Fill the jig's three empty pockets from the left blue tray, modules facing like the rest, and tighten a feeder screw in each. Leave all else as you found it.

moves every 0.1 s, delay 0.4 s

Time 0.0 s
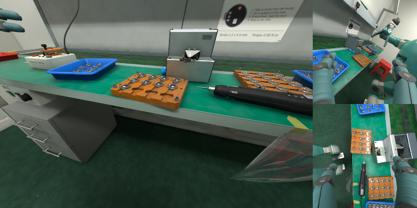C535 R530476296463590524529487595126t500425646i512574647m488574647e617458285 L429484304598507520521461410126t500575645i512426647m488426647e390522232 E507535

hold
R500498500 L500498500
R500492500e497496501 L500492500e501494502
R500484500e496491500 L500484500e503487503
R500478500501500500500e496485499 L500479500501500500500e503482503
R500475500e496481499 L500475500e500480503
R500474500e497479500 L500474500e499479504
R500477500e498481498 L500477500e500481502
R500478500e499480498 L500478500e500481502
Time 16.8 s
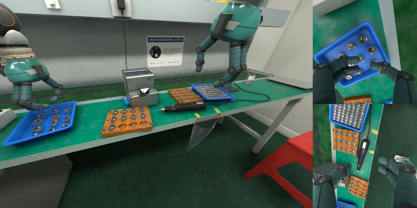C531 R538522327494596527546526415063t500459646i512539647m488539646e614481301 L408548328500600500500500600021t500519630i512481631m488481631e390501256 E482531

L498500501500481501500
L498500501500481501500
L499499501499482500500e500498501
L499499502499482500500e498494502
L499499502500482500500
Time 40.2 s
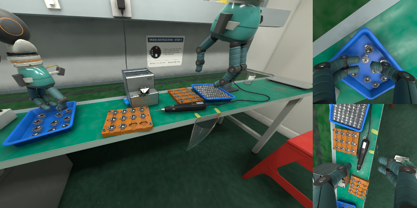C531 R538522327494596527546526415063t500459646i512539647m488539646e614481301 L411553328500600500596500473021t500520630i512482631m488481630e384481260 E482531

L500505500
L500504500
hold
hold
hold
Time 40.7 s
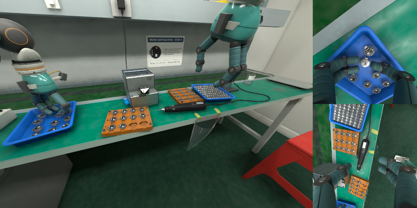C531 R538522327494596527546526415063t500459646i512539647m488539646e614481301 L411558328500600500596500473021t500520630i512482631m488481630e385483260 E482531

Lt500493500i500505500m500505500
hold
Li500505500m500505500
Lt500501499i500505500m500500499
Lt500500498i500501499m500502499
Lt500497497i500502498m500503498
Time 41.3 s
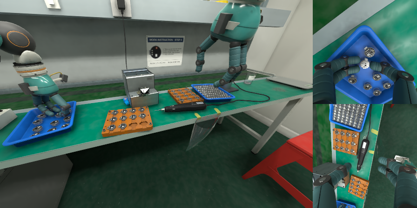C531 R538522327494596527546526415063t500459646i512539647m488539646e614481301 L411558328500600500596500473014t500515630i512485631m488484631e385483260 E482531

Lt500498499i500500499m500502499
hold
hold
L500492500
L500484500
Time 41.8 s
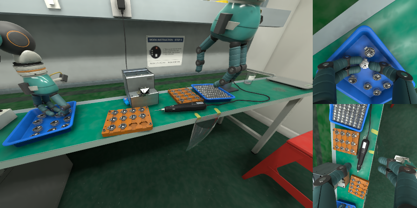C531 R538522327494596527546526415063t500459646i512539647m488539646e614481301 L411558328500600500596500473013t500516629i512487630m488484631e385483260 E482531

L502477500501499500500
L504476499502497499500
L509480498505492498500
L513485497508487498500
L515490496509485497500
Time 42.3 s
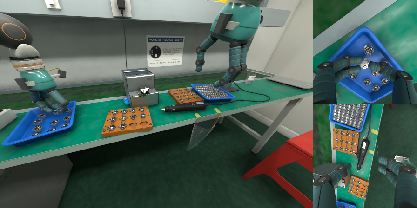C531 R538522327494596527546526415063t500459646i512539647m488539646e614481301 L411552328500600501596500473013t500516629i512487630m488484631e383480260 E482531

L516492497510484496500
L517493496510484496500
L518493496509485495500
L518493496509485494500
L518493497508484494500
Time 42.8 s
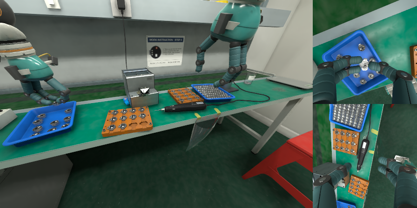C531 R538522327494596527546526415063t500459646i512539647m488539646e614481301 L418544327503599516600498496013t500516629i512487630m488484631e378478254 E482531

L518494496507484493500
L519494496507484493500
L518495496507484493500
L519496497506484492500
L520497497504484492500
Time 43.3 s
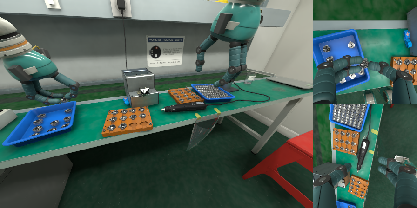C531 R538522327494596527546526415063t500459646i512539647m488539646e614481301 L429540325506594534596485524013t500516629i512487630m488484631e376480249 E482531

L520497496503483491500
L520497496502483491500
L520499496501484491500
L521499497500484492500
L521500497498483492500e512511512
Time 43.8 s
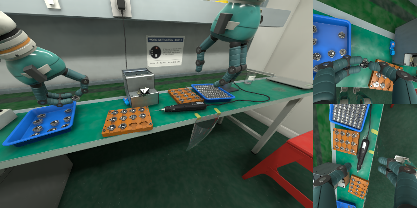C531 R538522327494596527546526415063t500459646i512539647m488539646e614481301 L439538323508589545581468549013t500516629i512487630m488484631e377485249 E482531

L521501497497483492500
L520501497496484492500
L520502497495484492500
L520503497494484493500
L520503497493484494500
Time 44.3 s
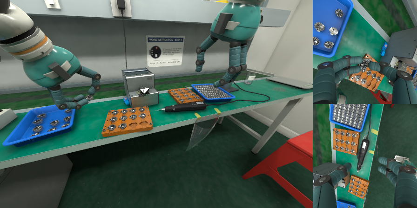C531 R538522327494596527546526415063t500459646i512539647m488539646e614481301 L451537321508588547555457572013t500516629i512487630m488484631e384492254 E482531

L520503498492484495500
L520503498491484496500
L519503498490485496500
L518504498490485496500
L518505498490485497500
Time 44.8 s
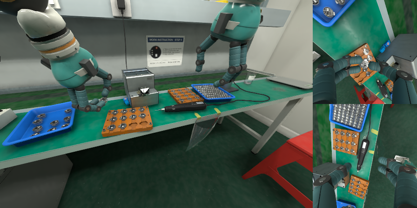C531 R538522327494596527546526415063t500459646i512539647m488539646e614481301 L462539320506592538524462589013t500516629i512487630m488484631e394499262 E482531

L518504498490485498500
L518504498490485499500
L518504498489485500500e521493516
L518505498489485500500e518483518
L517506499489485501500t500499500i500501499m500503499e518485516
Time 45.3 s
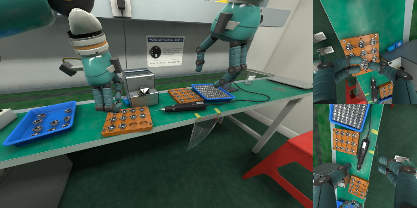C531 R538522327494596527546526415063t500459646i512539647m488539646e614481301 L472541318504598521494479598013t500516629i512487630m488484631e407503270 E482531

L516509498490485501500e520495511
L514513498494491500500
L511515499
L508515499
L505512499500500500500
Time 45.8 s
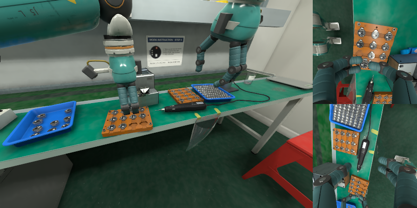C531 R538522327494596527546526415063t500459646i512539647m488539646e614481301 L482545317500600502466498594013t500516630i512487630m488485631e419498278 E482531

L502507499
hold
hold
hold
hold
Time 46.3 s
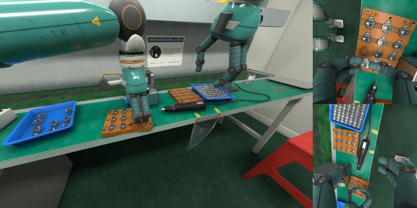C531 R538522327494596527546526415063t500459646i512539647m488539646e614481301 L486552316500600500464500593013t500516630i512487630m488485631e422501277 E482531

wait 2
L498501498
L495503497501500501500
L492505495501500503500
L491505494501500503500
L492505496501500502500
L494505497501500502500
L497505498
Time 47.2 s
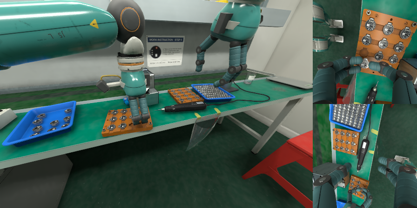C531 R538522327494596527546526415063t500459646i512539647m488539646e614481301 L484553315499600501464499593013t500516630i512487630m488485631e421502277 E482531

L499504499
L500503500
hold
hold
hold
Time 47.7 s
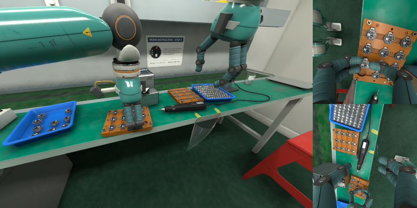C531 R538522327494596527546526415063t500459646i512539647m488539646e614481301 L481555313495600502464496593013t500516630i512487630m488485631e419503275 E482531

Lm500501499
Lt500501500m500501500
Lt500502500i500498500m500498500
hold
Li500497501m500499500
hold
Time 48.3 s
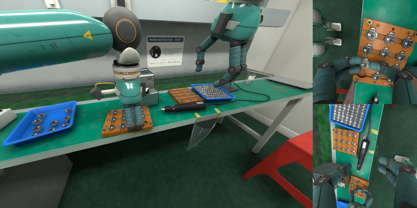C531 R538522327494596527546526415063t500459646i512539647m488539646e614481301 L481556313495600502464496593013t500516630i512487629m488485630e419503275 E482531

L500501500i500498501
hold
hold
L500492500t500501500i500498500m500498500
L499484500501501500500i500498500
L494481501503505498500
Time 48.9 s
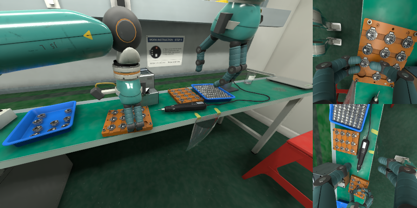C531 R538522327494596527546526415063t500459646i512539647m488539646e614481301 L481556313495600502464496593017t500518630i512484630m488484631e419503275 E482531

L490483500504509497500
L486485500506513496500
L484488500508515497500
L483490500509516498500
L483490500510516500500
